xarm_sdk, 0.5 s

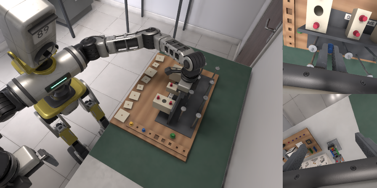R 420 -240 370, 0 0 -100, 0 100 0, 110. L 515 353 211, 0 0 -100, -24 97 0, 11. Base. Camera 671 -102 877, -37 41 -83, 74 67 0
right.set_servo_cartesian([420.1, -239.9, 370.0, 179.9, 0.0, -179.9])
right.set_gripper_position(850)
left.set_servo_cartesian([514.6, 352.9, 210.9, -179.8, 0.2, -166.3])
left.set_gripper_position(85)
base.move(0.0, 0.0, 0.0)

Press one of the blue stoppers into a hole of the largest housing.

right.set_servo_cartesian([420.1, -239.7, 370.0, 180.0, 0.0, -179.9])
left.set_servo_cartesian([449.2, 482.4, 208.5, -180.0, 0.0, -166.3])
left.set_gripper_position(1)
base.move(-0.1, 0.0, 0.0)
